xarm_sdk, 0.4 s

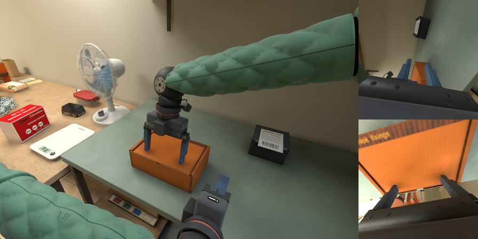R 641 120 88, -21 -1 -98, 2 -100 0, 110. L 578 -72 118, 97 1 -24, -24 -1 -97, 36. Base. Camera 307 -101 452, 76 39 -52, 47 -88 3
right.set_servo_cartesian([641.2, 120.1, 87.9, 179.9, 12.1, 1.3])
right.set_gripper_position(849)
left.set_servo_cartesian([578.1, -72.4, 117.8, -103.7, -0.2, -89.2])
left.set_gripper_position(278)
base.move(0.0, 0.0, 0.0)

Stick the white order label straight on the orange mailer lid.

right.set_servo_cartesian([696.4, 120.6, 148.0, 180.2, 7.1, 1.0])
right.set_gripper_position(348)
left.set_servo_cartesian([674.7, -113.9, 113.2, -104.3, 0.2, -89.2])
base.move(0.0, 0.1, 0.0)
